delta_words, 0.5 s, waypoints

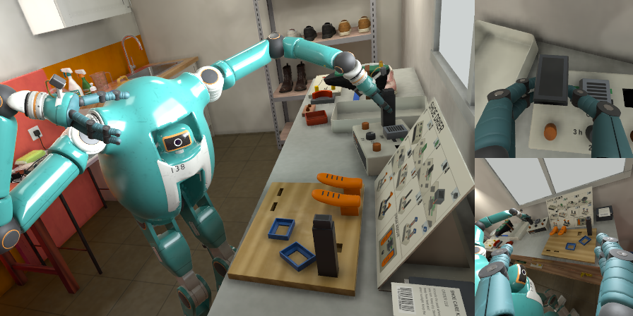R -312 198 731, 91 37 16, 3 34 -94, 126, tips 0 -75 146, 12 74 147, -12 74 147. L 450 493 1197, 59 81 -2, -9 4 -100, 34, tips 0 25 144, 12 -26 146, -12 -26 146. Base. Camera 644, -9 44 89, 98 20 0

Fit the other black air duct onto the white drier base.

R right 0 L left 11 up 7 away 1 tipaway 0 open 6t500504501i500497500m500498501 B500500500
